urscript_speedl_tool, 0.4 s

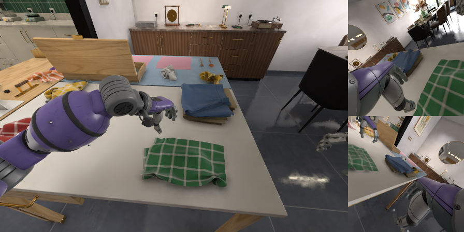R 453 347 199, -7 98 17, -35 -18 92, 55, tips 15 12 124, 21 81 125, 4 82 125, -12 82 122. L -29 345 343, 9 99 11, -62 14 -77, 55, tips 15 -12 124, 21 -82 125, 4 -82 125, -12 -82 122. Base. Head 4 42. Camera 1258, 0 67 74, 100 0 0

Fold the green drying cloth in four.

speedl(in_tool([0.000, 0.000, 0.000, 0.00, 0.00, 0.00]), a=5) # right
rq_move(109) # right
set_thumb([0.000, 0.000, 0.000]) # right
set_index([0.000, 0.000, 0.000]) # right
set_middle([0.000, 0.000, 0.000]) # right
set_ring([0.000, 0.000, 0.000]) # right
speedl(in_tool([0.000, 0.000, 0.000, 0.00, 0.00, 0.00]), a=5) # left
rq_move(108) # left
set_thumb([0.000, 0.000, 0.000]) # left
set_index([0.000, 0.000, 0.000]) # left
set_middle([0.000, 0.000, 0.000]) # left
set_ring([0.000, 0.000, 0.000]) # left
set_base([-0.003, -0.023, 0.000])
set_head([0.00, 0.00])
